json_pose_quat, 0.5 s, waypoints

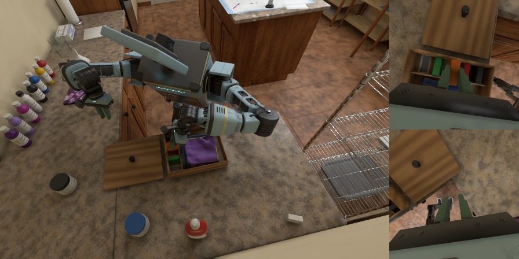R 441 -221 1094, 16 0 -99, 16 -99 2, 22. L 450 114 1008, 23 -41 -88, -87 -50 0, 19. Base. Camera 825 398 1763, -53 -23 -82, -32 95 -5
{"right": {"position": [0.441, -0.221, 1.094], "rotation": [0.005, 0.993, 0.081, 0.082], "gripper": 0.022}, "left": {"position": [0.450, 0.114, 1.008], "rotation": [0.123, 0.840, -0.485, 0.209], "gripper": 0.019}, "base": [0.000, 0.000, 0.000]}

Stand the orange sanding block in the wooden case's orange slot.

{"left": {"position": [0.449, 0.114, 0.991], "gripper": 0.015}, "base": [0.000, 0.000, -0.001]}
